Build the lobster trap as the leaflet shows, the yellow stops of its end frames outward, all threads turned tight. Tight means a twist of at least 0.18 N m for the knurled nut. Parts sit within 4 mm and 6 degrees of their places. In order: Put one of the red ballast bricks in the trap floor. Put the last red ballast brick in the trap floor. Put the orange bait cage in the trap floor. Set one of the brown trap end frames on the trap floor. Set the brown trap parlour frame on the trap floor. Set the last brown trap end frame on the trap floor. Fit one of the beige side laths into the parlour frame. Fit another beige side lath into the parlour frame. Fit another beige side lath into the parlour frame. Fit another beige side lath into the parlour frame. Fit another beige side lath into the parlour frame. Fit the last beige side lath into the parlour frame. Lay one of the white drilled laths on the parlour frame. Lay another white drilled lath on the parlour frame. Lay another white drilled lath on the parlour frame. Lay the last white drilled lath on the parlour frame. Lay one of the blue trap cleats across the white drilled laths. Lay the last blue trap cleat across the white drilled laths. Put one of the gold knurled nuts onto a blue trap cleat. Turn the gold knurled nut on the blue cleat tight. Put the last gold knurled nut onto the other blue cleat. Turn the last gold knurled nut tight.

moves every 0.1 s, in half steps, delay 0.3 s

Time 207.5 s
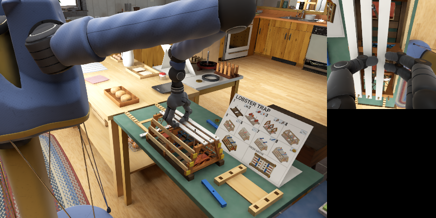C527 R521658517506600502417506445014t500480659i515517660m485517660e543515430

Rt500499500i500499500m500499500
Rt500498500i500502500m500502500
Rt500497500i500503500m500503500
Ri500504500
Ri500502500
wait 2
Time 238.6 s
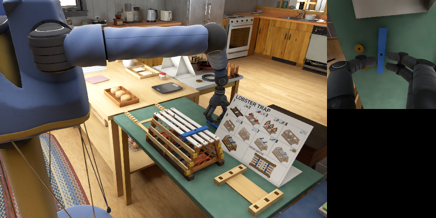C527 R583687579498600499410497457022t500477659i515521660m485521660e543547492

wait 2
R498498500
hold
R496510501
R496530501
R496542501
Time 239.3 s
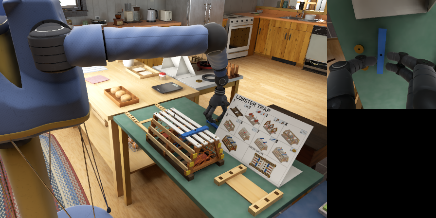C527 R583687578498600499410497457022t500477659i515521660m485521660e543547492

R498538500
R496526501500498500500
hold
R498500500
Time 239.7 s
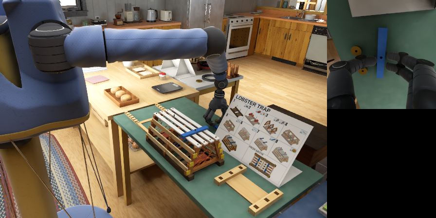C527 R582694578497600499410497457022t500477659i515521660m485521660e543551493

Rt500504500i500496500m500496500
Rt500505500i500495500m500495500
Rt500505500i500495500
Rt500499500i500499500m500495500
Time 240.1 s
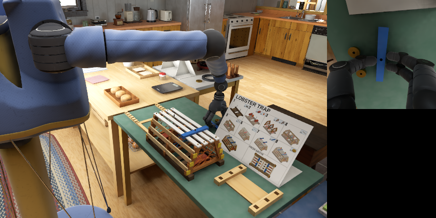C527 R582696578497600499410497456022t500477659i515521660m485521660e542553494

Rt500501498i500498498m500499499
Rt500502498m500499499
Rt500504498i500497499m500498499
hold
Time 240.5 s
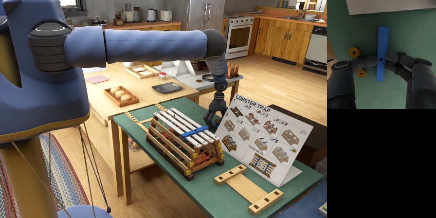C527 R582696578497600499410497456015t500480659i515518660m485517660e542553494

Rt500504498i500496499m500497499
Rt500505498
Ri500495498m500496498
R496498499
R491482495t500506497m500495498
R482460491500504500500
R462438478500518500500t500507497i500494498
R440426462500536500500e517466434
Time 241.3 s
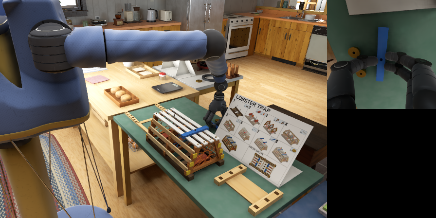C527 R582696578497600499410497456015t500480659i515517660m485517660e542553493

R430414451500548500500
R425408453498552502500
R420412451498554502500
R423408453498554502500e506470418
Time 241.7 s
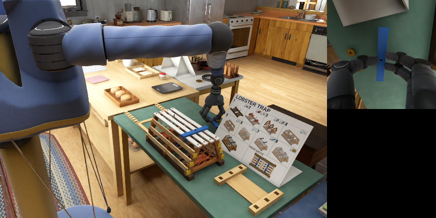C527 R574682572498600500404498473014t500480659i515517660m485517660e545545483

R422408451499554504500e502470422
R422408451499554504500e499466427
R420414449498558502500e494442434
R411430447498562502500e493450436
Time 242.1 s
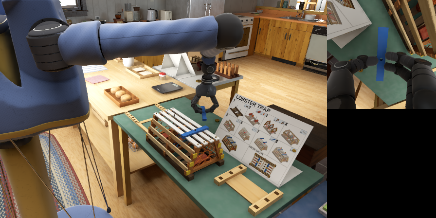C527 R558663562498600501401498511014t500480659i515517660m485517660e548535464

R406448442499564504500e495482428
R404466438499566504500e497500427
R403496436499562504500e494488442
R404518440498552502500e496496454
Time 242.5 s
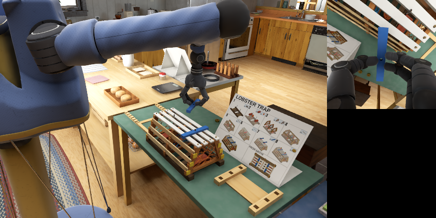C527 R541646550499600502415498552014t500480659i515517660m485517660e546523450

R418526452498532502500e501518457
R439520464e502524463
R466512480e501522471
Re501516473
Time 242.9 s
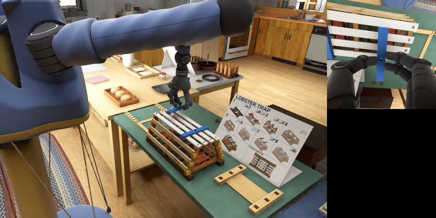C527 R522646537499600503442497582014t500480659i515517660m485517660e545520440

hold
hold
hold
hold
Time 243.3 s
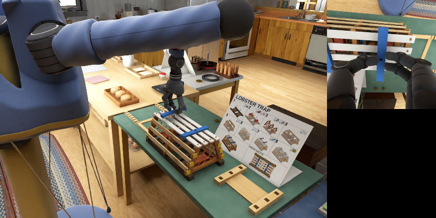C527 R516648533498600503444497583014t500480659i515517660m485517660e545522437

hold
R495500505
hold
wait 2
R498506502500500502500
